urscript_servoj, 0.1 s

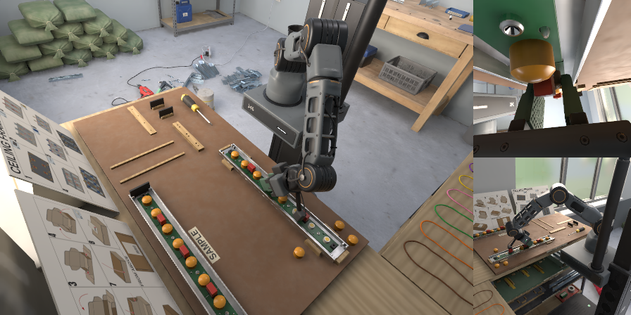R joints -50 52 86 -26 78 -26, 395 273 56, 0 -67 -74, 100 0 1, 24. Torso joints 541. Base. Camera 850 581 680, -50 -50 -71, -77 64 9
servoj([-0.8725, 0.9072, 1.4982, -0.4590, 1.3630, -0.4529])
rq_move(189)
set_torso([0.541])
set_base([0.000, 0.000, 0.0000])

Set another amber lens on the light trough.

servoj([-0.8691, 0.9268, 1.4994, -0.4587, 1.3429, -0.4500])
rq_move(255)
set_torso([0.540])
set_base([0.000, 0.000, 0.0002])
